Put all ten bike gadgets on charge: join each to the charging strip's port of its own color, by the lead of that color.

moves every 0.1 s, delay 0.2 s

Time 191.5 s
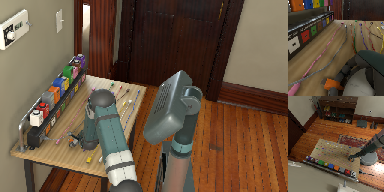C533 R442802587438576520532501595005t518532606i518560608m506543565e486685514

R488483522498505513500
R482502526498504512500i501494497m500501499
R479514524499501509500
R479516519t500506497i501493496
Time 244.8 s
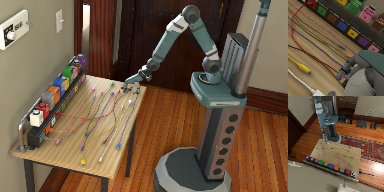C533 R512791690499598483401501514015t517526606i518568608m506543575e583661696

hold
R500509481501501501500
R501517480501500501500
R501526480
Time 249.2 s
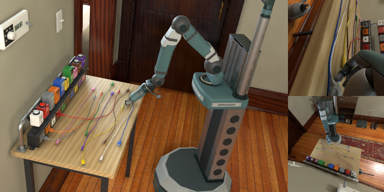C533 R511804686454579540434500425005t518532606i518561608m506543572e568674689

R499504493504497505500
hold
hold
hold
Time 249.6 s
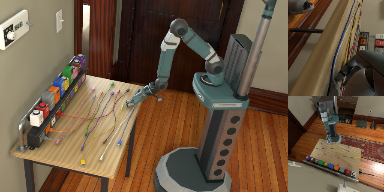C533 R511804686442569543441501419005t517532606i518561608m506543572e564678688

hold
Rt501502499i500497499m500500501
Rt501506497i501494497m500500499
Rt502510495i502491495m500500497
Rt502511495i502489494
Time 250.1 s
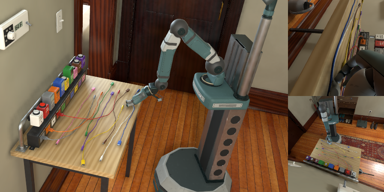C533 R511804685442569543441500419005t517532606i518560608m506543572e564678688

R500502496m500500497
R500497496m500500497
R499488496t502511495m500500497
R499474496
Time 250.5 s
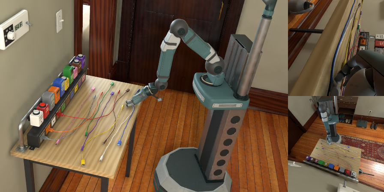C533 R511804685442569543441501419004t517532606i518560608m507543569e564678688

R500464495m500500497
R501458494
R500457490
R499459480501498500500m500501498
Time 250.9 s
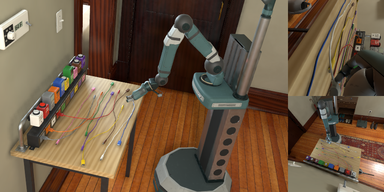C533 R510794686442569543441500419004t518532607i518560608m507543566e572670689

R497464468501495500500
R494472455501493500500
R492480447501492500500
R491485443500491500500
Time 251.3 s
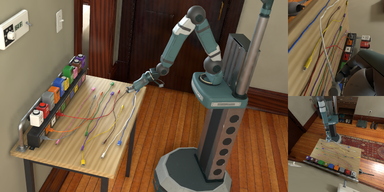C533 R509777683440569540444500417005t518532607i518560608m507544563e589658691

R491487442500491500500
R491489445500492500500
R492491453500493500500
R493494465500495500500
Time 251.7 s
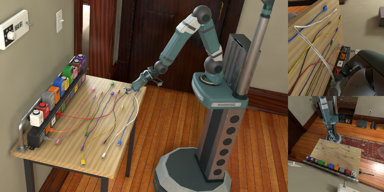C533 R506769664436569533455501411005t518532607i518560608m507544563e593657687

R495498478
R496501491
hold
R497502501500500500500
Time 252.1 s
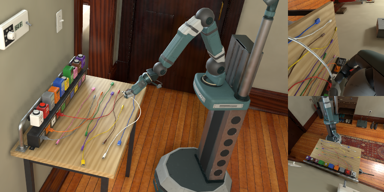C533 R504765649433569528462501408005t518532607i518560608m507544563e593658683

hold
R499501499
R499501499500500500500 B500500494
B500500479
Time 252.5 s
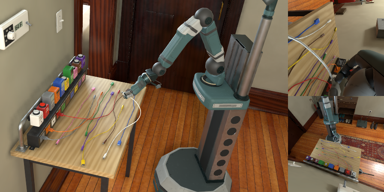C533 R503766650433569528462501407005t518532607i518560608m507544563e592658683

B500500462
R497502502 B500500454
B500500458
B500500474
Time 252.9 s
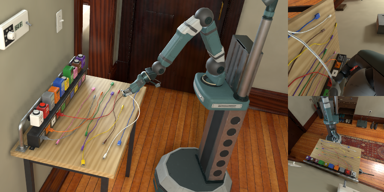C533 R502765656435569531457501410005t518532607i518560608m507544563e591658685

B505500488
R499501499 B517500487
B534499475
R494504502 B548499462
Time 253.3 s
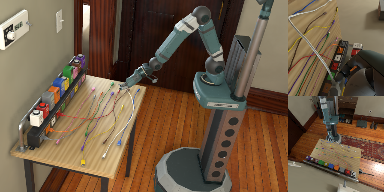C533 R497765669438569536450500413005t518532607i518560608m507544563e590658690

B555498456
R497502504 B554498456
B546498461
B533499472
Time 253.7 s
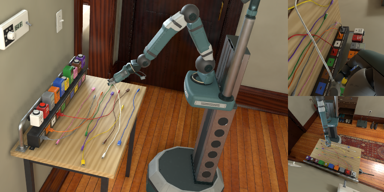C533 R477766682441569542442501418005t518532607i518560608m507544563e572658695

R509496472 B515500488
hold
hold
R500501483
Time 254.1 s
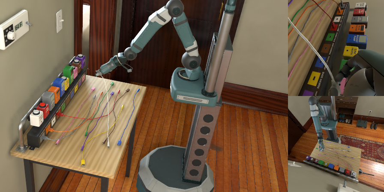C533 R462766699445570546437500423005t518532607i518560608m507544563e559657700

hold
hold
hold
hold
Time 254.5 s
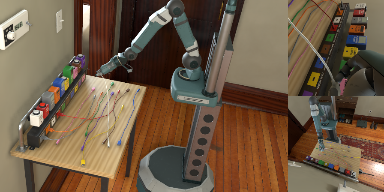C533 R462766699444570545437500422005t518532607i518560608m507544563e559657700

hold
R499501475501500500500
R497501467501498500500
R492501453501495500500
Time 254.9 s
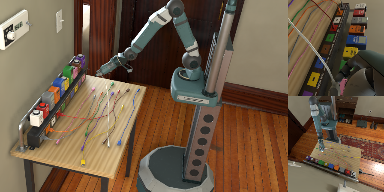C533 R462766699444570545437500422005t518532607i518560608m507544563e559657700

R488502441501493500500
R485502430502491500500
R485502424502490500500
R486502422501490501500
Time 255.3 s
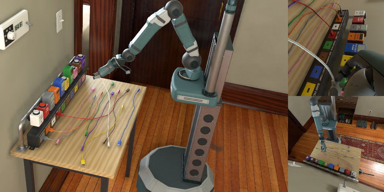C533 R458766689441570541443500418005t518532607i518560608m507544563e557658697

R486502421501490501500
R488503422501490501500
R489504422501491501500
R491506422501491501500
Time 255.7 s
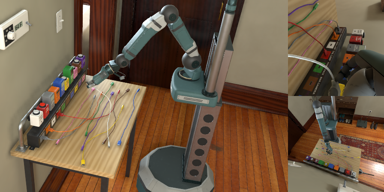C533 R451766665435569533456501410005t518532607i518560608m507544563e551663689

R492507422501491501500
R493511424501492501500
R494515426501492501500
R493525433501494501500
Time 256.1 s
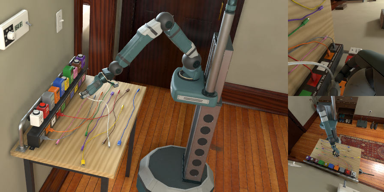C533 R445768639431568524469502405005t518532607i518560608m507544563e545671678

R491534441501495501500
R489543453
R487547464501499501500
R484544474500501501500
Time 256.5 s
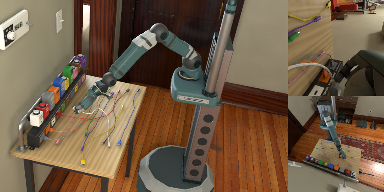C533 R440777617428568517479503402005t518532607i518560608m507544563e538684667

R479535482500502501500
R476524489500503501500
R477516492501503501500
R481510493501503500500
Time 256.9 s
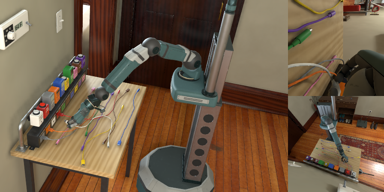C533 R431793610428568517480503402005t518532607i518560608m507544563e530702662

R486506493500503500500
R494503491
hold
R504502489
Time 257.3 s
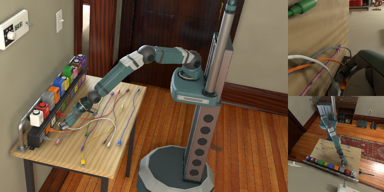C533 R422798611429568519477503403005t518532607i518560608m507544563e526712662

hold
R503502489501501501500
R501502492502501500500
R498502495503501500500
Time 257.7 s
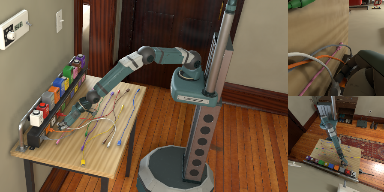C533 R421798611429568519476503403005t518532607i518560608m507544563e525713662

R496502495503501500500
R496502494
R496502492502501500500
R497502491
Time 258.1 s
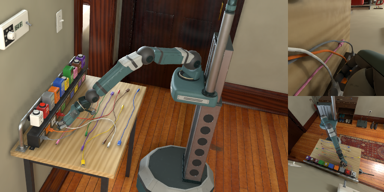C533 R419798613429567521477505403005t518532607i518560608m507544563e525714663

R499500491
R501497491
R501496491500502501500
R501498490
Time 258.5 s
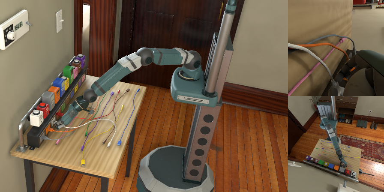C533 R417798614429567522476506403005t518532607i518560608m507544563e524715663

hold
R502501490501501500500
hold
hold
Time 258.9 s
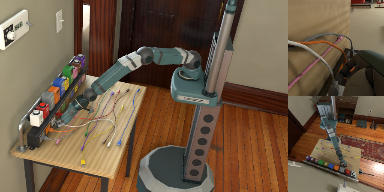C533 R417797615429567522476506403005t519532606i518560608m507544563e524714664

R502501489t500514493i502487493
Rt501521488i504480488m500500501
R501500490499502501500t502525485i505478485
R500499491498503501500t502525484i505477484m500501500
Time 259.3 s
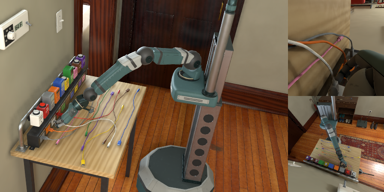C533 R417797615429567522476506403005t518532606i518560608m507544563e524714664

R498500492
R496501493501502501500
R495501494504500500500
R495502493505500499500
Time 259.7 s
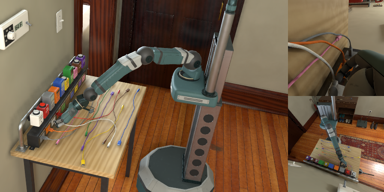C533 R417796615429567521475504403005t519533607i519560608m507545563e524714664

R497503492504500499500
hold
Ri505476482
hold
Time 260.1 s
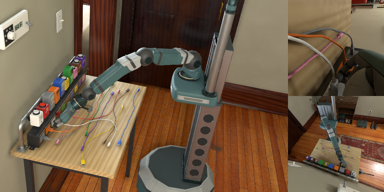C533 R415796615429567523476508403005t519534606i519561609m507545563e523716664

hold
R499503491500502501500
R498503492499503501500
R496503493
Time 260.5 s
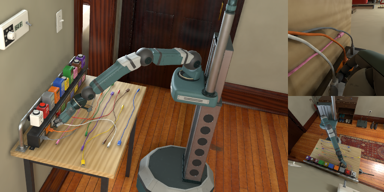C533 R415796616429566523477509403004t519534606i518561609m507545563e523716664

R495503493
Rt501523486
R497503493
Rt502524485i505476483
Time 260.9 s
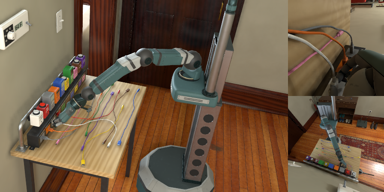C533 R414796616429566523476507403005t519534606i518561608m507545563e523717664

R497503492501502500500
hold
R497503493
hold
R497503492502501500500
R496503492503501499500
R495503493503501499500
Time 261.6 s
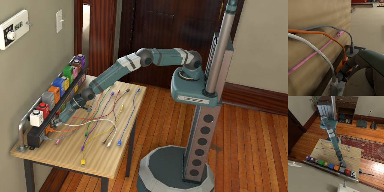C533 R414796616429566523476507403005t519534606i519561608m507545563e523717664

R494503493
R494504494
hold
R494503493
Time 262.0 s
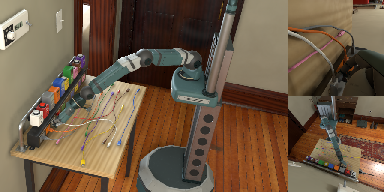C533 R414796616429567524477510403005t519534606i519561608m507545563e523718664

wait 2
R497503492
R500503492
R503503491501501501500
R505503491
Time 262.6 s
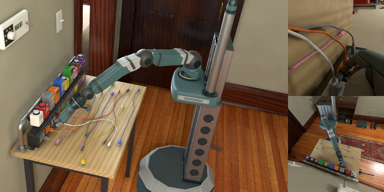C533 R414796616429567524477510403005t519534606i519561608m507545563e523718664

hold
hold
Rt502518489i504480488
R504504491t500507497i501492497
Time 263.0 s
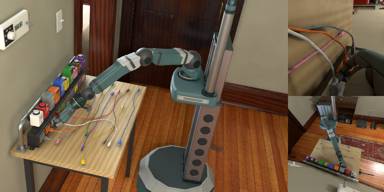C533 R414796616429566523477510403004t519534607i518562609m507545563e523716664

Rt500499500i500501500
Rt500496500i500503500
Rt500495500i500504499
hold
R503501488501501500500
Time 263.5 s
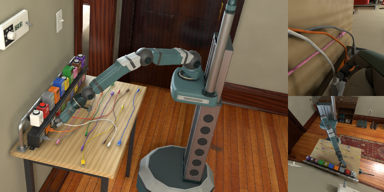C533 R414796616429566524477510403006t518533607i518564609m507545563e523716664

R502501488
R502501488m500500501
Rt500499500m500499505
Rt499499500i500499500m500498507
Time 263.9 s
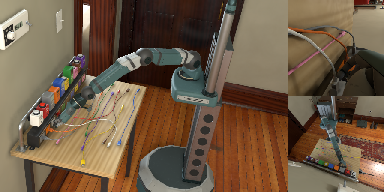C533 R414796617429566524477510403011t518529607i518567608m507545563e523716664

Rm500498508
R504501488m500500506
R508497486
R514492485
